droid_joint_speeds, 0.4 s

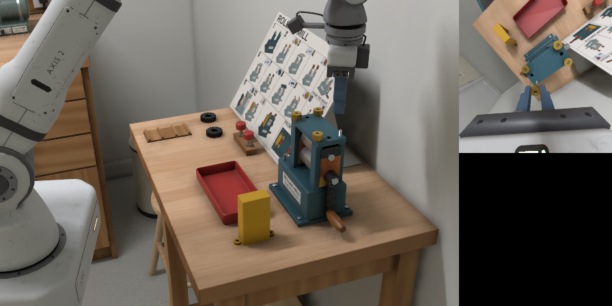R joints -15 32 78 0 70 -149, 643 153 1106, 0 0 -100, 28 96 0, 18. Torso joints 528. Base. Camera 397 -794 1551, 4 87 -49, 100 -6 -3

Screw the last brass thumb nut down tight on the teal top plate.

[0.00, 0.07, 0.06, 0.00, -0.14, -0.05, 1.00, 0.000, 0.000, 0.000, 0.000]
